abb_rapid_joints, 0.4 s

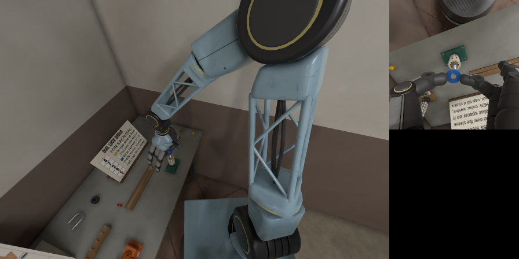R joints -8 20 38 127 -20 38 -77, 429 319 152, 0 0 -100, -74 68 0, 23, tips 0 -25 158, 30 102 172, 0 21 160, -30 102 172. Torso joints 452. Base. Camera 17 200 820, 64 -3 -76, -4 -100 0
MoveAbsJ [-8.0,20.5,37.7,127.4,-20.2,38.2,-77.4], vmax, fine, tool0;
g_MoveTo 23.5;
Set_thumb [0.0,-25.4,157.7];
Set_index [30.3,102.5,172.2];
Set_middle [0.0,21.4,159.7];
Set_ring [-30.3,102.2,172.4];
Set_torso [452.3];
Set_base [0.0,0.0,0.0];

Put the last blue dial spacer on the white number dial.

MoveAbsJ [-8.3,21.1,37.4,127.7,-21.1,37.5,-77.6], vmax, fine, tool0;
g_MoveTo 9.0;
Set_thumb [0.0,-23.2,156.5];
Set_index [30.3,101.9,172.5];
Set_middle [0.0,17.5,158.3];
Set_ring [-30.3,102.0,172.7];
